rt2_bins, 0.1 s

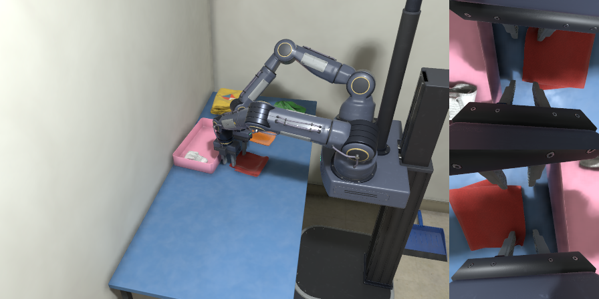R 551 -105 24, -4 11 -99, 97 -24 -6, 37. L 573 -5 32, -7 -8 -99, -97 23 5, 35. Base. Camera 178 1335 1159, 24 -76 -60, -96 -27 -3

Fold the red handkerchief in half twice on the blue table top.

0 127 125 128 128 128 128 170 127 125 126 128 128 128 173 128 128 128
